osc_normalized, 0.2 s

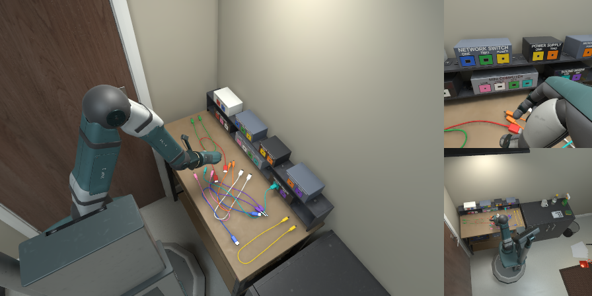R 178 -464 133, 55 -30 -77, -52 -86 -4, 17, tips 15 24 124, 15 69 125, 6 44 75. Base. Camera -409 -139 977, 55 -35 -76, -51 -86 3

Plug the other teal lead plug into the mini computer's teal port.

[-0.037, 0.072, -0.086, -0.028, -0.004, -0.013, 0.64, 0.000, 0.000, 0.000, 0.000, 0.000, 0.000, 0.000, 0.000, 0.000, 0.000, 0.000, 0.000]
